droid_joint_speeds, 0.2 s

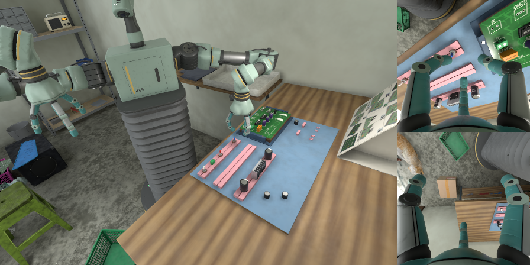R joints 111 58 -75 122 -119 144 103, 354 -281 318, 0 0 -100, 0 100 0, 142, tips 0 -82 147, 71 41 147, -71 41 147. L joints 56 74 -57 133 -136 116 140, 341 344 92, 2 -2 -100, -54 84 -2, 56, tips 0 39 147, 30 -17 147, -30 -17 147. Torso joints 336. Base. Camera 996 19 624, -79 16 -59, 28 95 -12

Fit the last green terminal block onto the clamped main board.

[-0.01, 0.01, 0.01, 0.02, 0.00, -0.01, 0.02, 0.00, 0.000, 0.000, 0.000, 0.000, 0.000, 0.000, 0.000, 0.000, 0.000, 0.32, -0.80, -0.24, -0.19, -0.36, 0.45, 0.28, 0.63, 0.000, -0.006, 0.000, 0.000, 0.000, 0.000, 0.000, 0.000, 0.000, 0.004, 0.000, 0.000, 0.00]
